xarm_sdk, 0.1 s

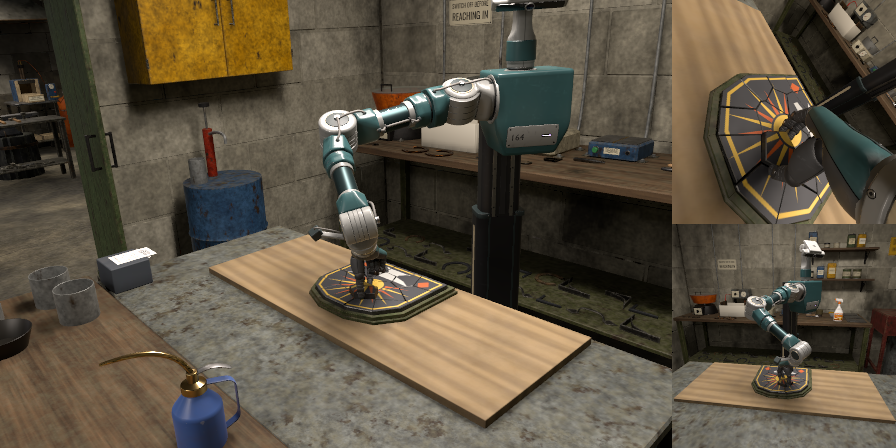R 326 -462 59, 0 0 -100, -97 25 0, 50, tips 15 14 124, 24 82 125, 5 77 125, -10 42 56, -22 42 51. Base. Camera 1536 -539 636, -95 2 -32, 4 100 -6
arm.set_servo_cartesian([325.6, -462.0, 59.2, -179.9, 0.0, -104.3])
arm.set_gripper_position(443)
arm.move_thumb(14.8, 14.4, 124.5)
arm.move_index(24.3, 81.7, 125.2)
arm.move_middle(5.2, 77.2, 125.1)
arm.move_ring(-10.0, 42.4, 56.0)
arm.move_little(-21.7, 42.1, 51.2)
base.move(0.0, 0.0, 0.0)

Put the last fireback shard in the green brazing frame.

arm.set_servo_cartesian([325.5, -461.7, 60.6, -179.9, 0.0, -104.3])
arm.set_gripper_position(318)
arm.move_thumb(15.8, 24.4, 123.0)
arm.move_index(23.3, 75.2, 124.7)
arm.move_middle(5.7, 72.2, 124.0)
arm.move_ring(-10.5, 42.0, 56.4)
arm.move_little(-21.1, 41.3, 52.0)
